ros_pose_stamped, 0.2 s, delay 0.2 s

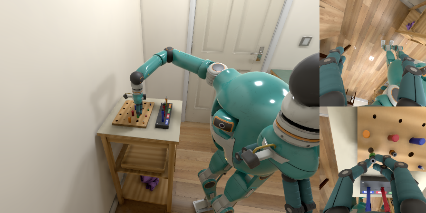R 478 -332 931, 2 -6 -100, -24 -97 5, 3, tips 0 -11 146, 12 12 147, -12 7 146. L 318 371 1203, 0 0 -100, 0 -100 0, 126, tips 0 75 145, 12 -74 147, -12 -74 147. Base. Camera 562 499 1525, -21 -81 -55, -97 26 -1
right_pose: {position: {x: 0.4778, y: -0.3318, z: 0.9310}, orientation: {x: 0.992, y: -0.122, z: 0.013, w: 0.029}}
right_gripper: {position: 0.0031}
right_thumb: {thumb_x: 0.0000, thumb_y: -0.0107, thumb_z: 0.1460}
right_index: {index_x: 0.0115, index_y: 0.0123, index_z: 0.1474}
right_middle: {middle_x: -0.0115, middle_y: 0.0066, middle_z: 0.1459}
left_pose: {position: {x: 0.3180, y: 0.3709, z: 1.2026}, orientation: {x: 1.000, y: 0.000, z: 0.000, w: 0.001}}
left_gripper: {position: 0.1261}
left_thumb: {thumb_x: 0.0000, thumb_y: 0.0751, thumb_z: 0.1454}
left_index: {index_x: 0.0115, index_y: -0.0740, index_z: 0.1466}
left_middle: {middle_x: -0.0115, middle_y: -0.0740, middle_z: 0.1466}
base: {forward: 0.0000, left: 0.0000, turn_left: 0.000}

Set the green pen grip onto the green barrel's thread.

right_pose: {position: {x: 0.4129, y: -0.3535, z: 0.9753}, orientation: {x: 0.962, y: 0.271, z: 0.021, w: 0.020}}
right_gripper: {position: 0.0006}
right_thumb: {thumb_x: 0.0000, thumb_y: -0.0086, thumb_z: 0.1451}
right_index: {index_x: 0.0115, index_y: 0.0088, index_z: 0.1462}
right_middle: {middle_x: -0.0115, middle_y: 0.0063, middle_z: 0.1457}
left_pose: {position: {x: 0.3175, y: 0.3707, z: 1.2028}, orientation: {x: 1.000, y: 0.000, z: 0.000, w: 0.001}}
base: {forward: -0.0001, left: -0.0001, turn_left: 0.000}
